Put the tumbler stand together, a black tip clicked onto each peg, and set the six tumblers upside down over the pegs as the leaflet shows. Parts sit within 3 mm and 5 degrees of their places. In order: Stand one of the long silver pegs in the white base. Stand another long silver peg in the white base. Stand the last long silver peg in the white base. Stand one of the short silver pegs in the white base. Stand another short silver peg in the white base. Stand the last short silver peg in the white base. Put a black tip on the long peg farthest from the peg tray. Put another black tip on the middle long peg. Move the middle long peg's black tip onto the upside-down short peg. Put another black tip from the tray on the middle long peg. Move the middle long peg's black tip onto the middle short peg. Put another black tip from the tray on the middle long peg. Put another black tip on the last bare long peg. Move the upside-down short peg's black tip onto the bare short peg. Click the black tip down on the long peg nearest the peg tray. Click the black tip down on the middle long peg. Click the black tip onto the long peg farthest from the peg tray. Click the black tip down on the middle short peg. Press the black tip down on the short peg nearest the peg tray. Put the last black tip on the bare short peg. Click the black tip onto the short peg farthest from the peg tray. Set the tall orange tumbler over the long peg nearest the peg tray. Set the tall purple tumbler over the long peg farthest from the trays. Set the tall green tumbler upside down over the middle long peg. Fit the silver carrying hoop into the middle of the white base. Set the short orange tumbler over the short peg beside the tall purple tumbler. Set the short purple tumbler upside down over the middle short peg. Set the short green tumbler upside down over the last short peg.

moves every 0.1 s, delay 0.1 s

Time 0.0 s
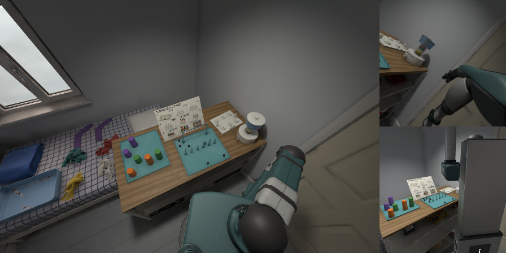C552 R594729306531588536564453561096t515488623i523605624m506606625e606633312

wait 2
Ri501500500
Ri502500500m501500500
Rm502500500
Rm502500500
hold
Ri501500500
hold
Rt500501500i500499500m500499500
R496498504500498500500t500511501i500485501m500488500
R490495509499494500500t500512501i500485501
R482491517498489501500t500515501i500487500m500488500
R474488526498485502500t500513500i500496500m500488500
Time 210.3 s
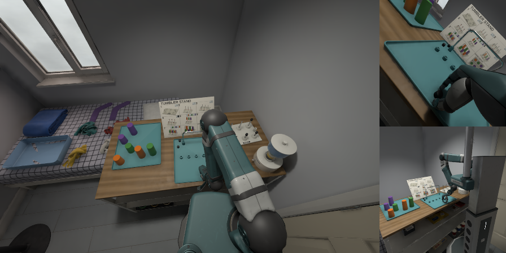C552 R521734325500600500470500595014t515526624i515568626m507543574e522600332

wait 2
Rt500504501i500494500
Rt500504500
Rt500505500i500494500
Rt500506500i500494500
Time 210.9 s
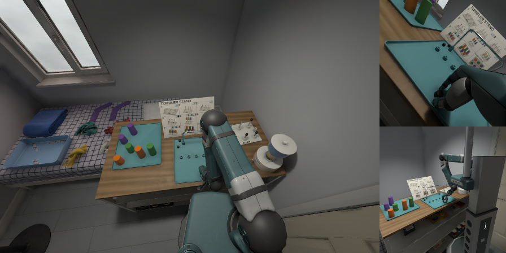C552 R521734325500600500470500595009t515529625i515563626m507543574e522600332

Ri501494500
Rt500501499i500497499
Rt500505498i501494498m500500499
Rt501509496i502490496m500500497
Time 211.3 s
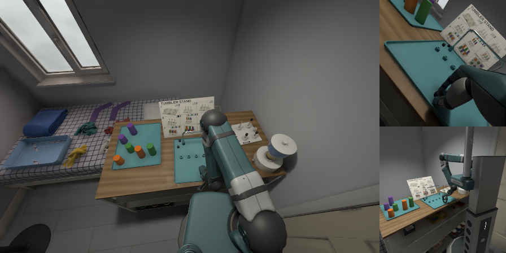C552 R521734325500600500470500595006t515531625i516561626m507543574e522600332

R501499501t501510497
R504494505500501500500t501510497m500500497
R509488510500504500500m500500497
R518484521500508500500m500500497
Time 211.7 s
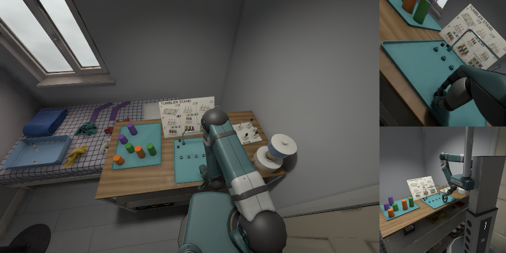C552 R522732326500600500471500596005t515532624i517560625m507544571e523598332

R527482532500511500500
R532482538500513500500m500500497
R534483540500513500500
R535484540500511499500
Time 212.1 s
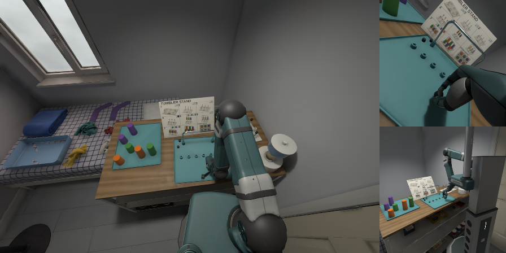C552 R534724342500600500490500599005t515532624i517560625m507544567e539585332

R536485540500510499500m500500497
R536486540501510500500
R536487540501510500500
R536488541500509500500t502510498m500501498
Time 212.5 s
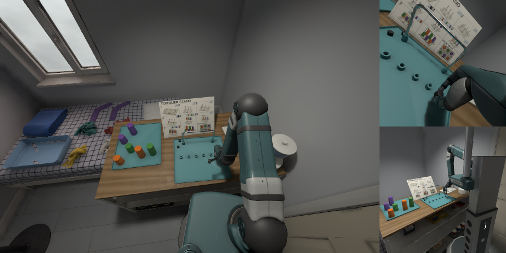C552 R549718359500600500505500600005t515532624i517560625m507544564e551577329

R536489541500508499500
R536490541500507499500
R536490540500506499500
R536489540501506500500
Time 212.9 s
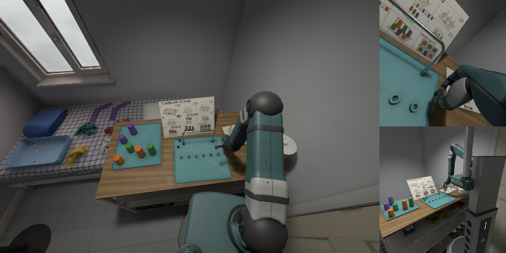C552 R563714377500600500515500599005t516532624i517560625m507545563e560575327

R535488540501506500500
R535487540500505500500
R535487540500505500500
R535487540501504500500
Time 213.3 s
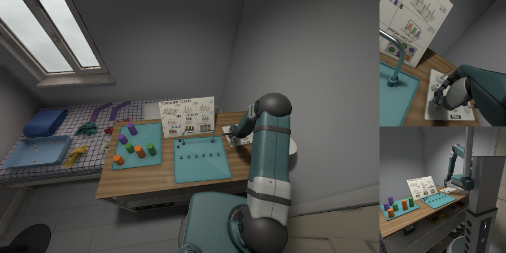C552 R578709394500600499523501597005t516532624i517560625m507545563e566577327

R535487540501504499500
R535488540501504500500
R535489540501504500500
R534494537500503500500
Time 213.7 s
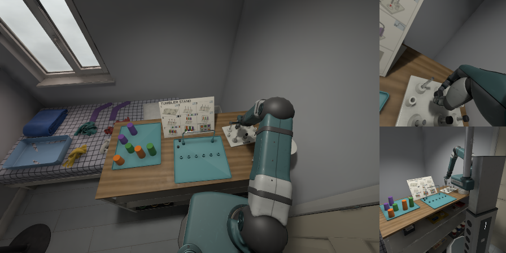C552 R592703412500600500529500596005t516532624i517560625m507545563e571584328

R532499534500503500500
R525502525501502500500
R517503516501502499500
R509503508
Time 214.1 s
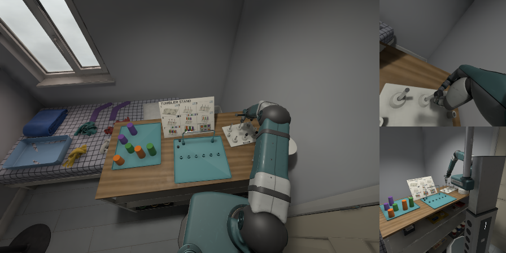C552 R602704422500600499532501595005t516532624i517560625m507545563e575593330

R505502504
hold
hold
R500500499501500500500
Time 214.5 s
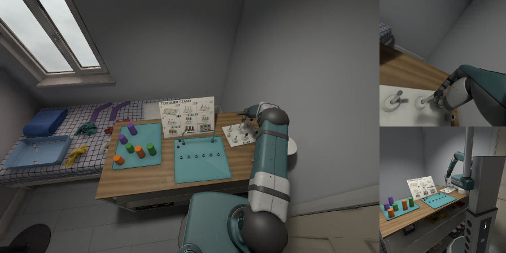C552 R604704424500600500533500594005t516532624i517560625m507545563e576596331

hold
hold
R500504501
R500507502
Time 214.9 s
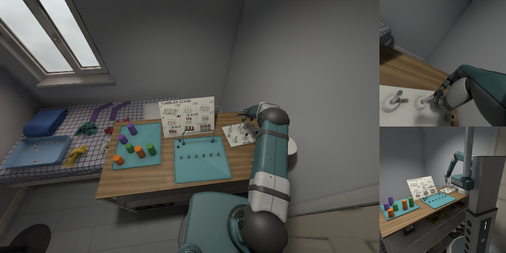C552 R604704424501600501533499594005t516532624i517560625m507545563e576596331

R501508502
R501507502
R500507500
R500507500
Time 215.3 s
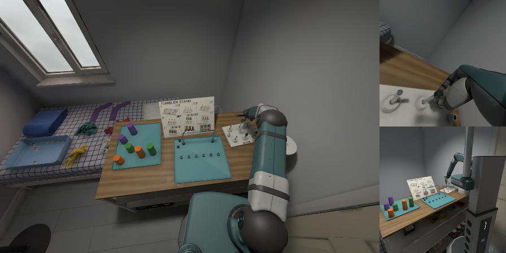C552 R605708425500600500533499594005t516532624i517560625m507545563e576599331

R500505500t502509497i500491497
R500504500
hold
hold
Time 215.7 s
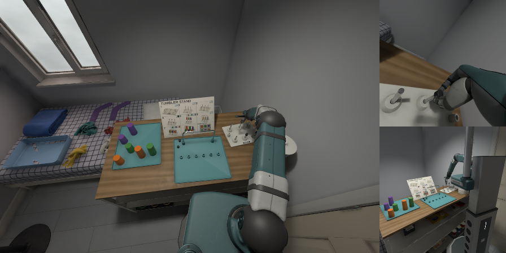C552 R605710425500600501533499594005t516532624i516560625m507545563e576601332

hold
Rt501505499i501496499
Rt499500500i500499500
Rt500498500i500502500
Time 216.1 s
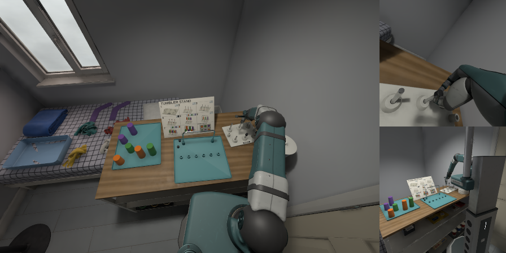C552 R605710425500600501533499594006t517532624i516561625m507545563e576601332

Rt500496500i500504500
Rt500495500i500507500m500500502
Rt499495500m500497504
Rt499498500m500499507
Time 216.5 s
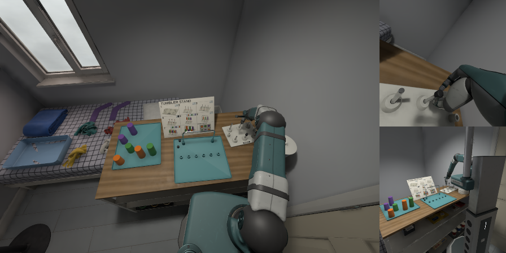C552 R605710425500600501533499594013t516527624i516566626m507545564e576601332

Rt499499500
R500495500m499500506
R500487500m499500505
R503482497501500500500m500500502
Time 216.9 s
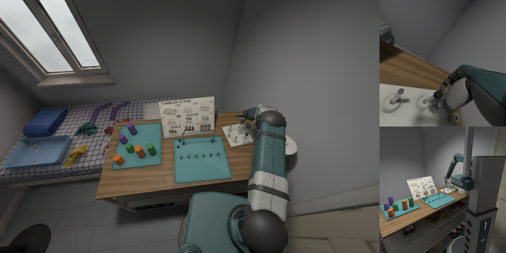C552 R605709425500600501533499594015t515526624i516568626m506543571e576601332

R507481491504501499500m500501502
R512489485507502498500
R515502482509503497500
R513516483510503496500
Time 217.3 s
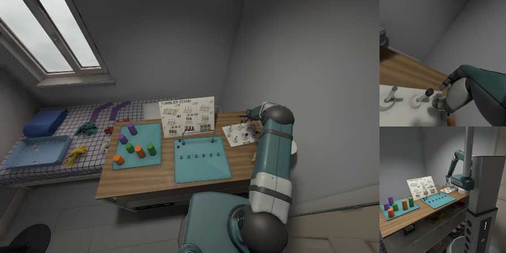C552 R608703421503600508535491593016t515525624i516568626m506543574e577592329

R510527487511502495500
R506527492509501496500
R503521496506501497500
R501513498503500499500
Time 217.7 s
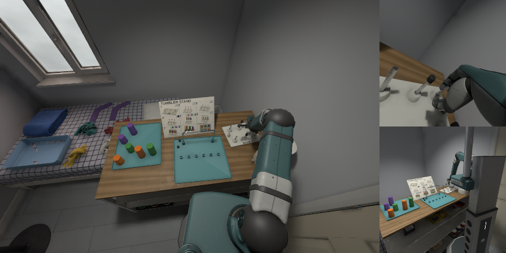C552 R612712416509597521537477590016t515525624i516568626m506544574e580596329

R500507499502500499500
R500504500
hold
R500500500
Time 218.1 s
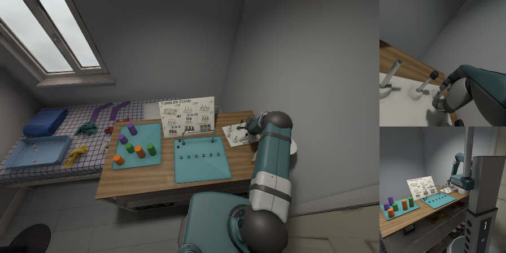C552 R612715416511597524536474589016t515525624i516568626m506544574e580600330

hold
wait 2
R492498492500499500500
R483495483499498500500
R473493474498496499500
